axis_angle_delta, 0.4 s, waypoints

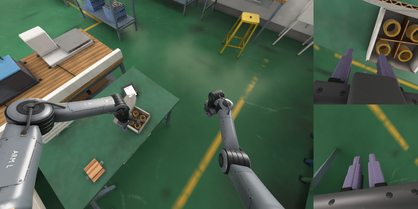R 550 -380 940, -15 -13 -98, -95 -25 18, 16. L 463 199 953, -7 3 -100, 89 -46 -7, 49. Base. Head 0 63. Camera 223 0 1745, 45 0 -89, 0 -100 0

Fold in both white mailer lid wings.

right position: 0.0 0.0 0.0
left position: 0.0 0.0 0.0
base: 1.7 -2.8 12.9
head: -0.1 0.0
